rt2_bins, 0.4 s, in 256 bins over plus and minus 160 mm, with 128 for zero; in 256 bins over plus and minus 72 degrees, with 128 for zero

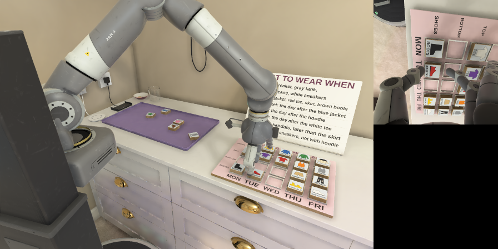R 279 -532 59, 3 -1 -100, 97 -24 3, 50, tips 0 -38 176, 30 119 162, 0 35 178, -30 120 161. Base. Camera -382 -500 533, 85 26 -45, 27 -96 -4

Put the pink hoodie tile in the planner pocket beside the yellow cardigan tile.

0 178 184 141 128 128 155 169 128 128 128 128 130 126 128 128 128 128 130 126 128 128 128
